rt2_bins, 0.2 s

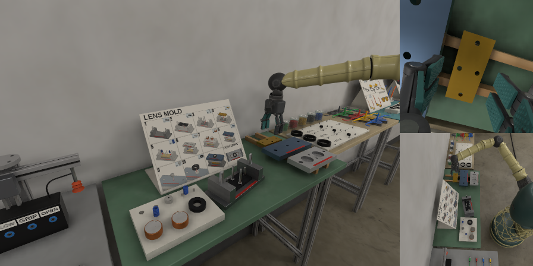R 807 -431 104, 0 1 -100, 100 -7 0, 70. Camera 264 410 475, 75 -54 -38, -59 -81 -2

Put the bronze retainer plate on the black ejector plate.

0 131 118 122 128 128 128 96
